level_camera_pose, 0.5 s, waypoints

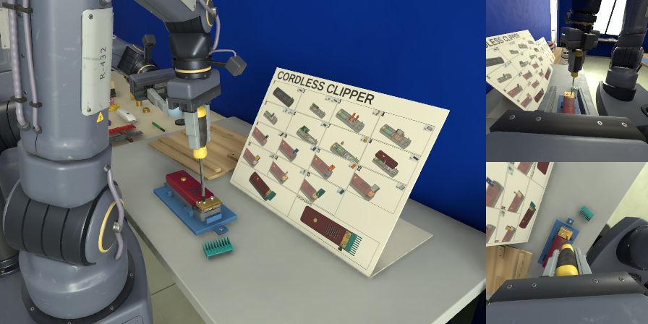R -90 278 672, 0 100 0, -40 0 -92, 29. L -160 254 823, 55 26 -79, -82 0 -57, 42. Base. Camera 469, -1 44 90, 100 3 0
R477570418500600500460500408029 L460564456555526421418500443042 B500500500

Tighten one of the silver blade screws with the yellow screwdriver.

R477569418500600500444500417012
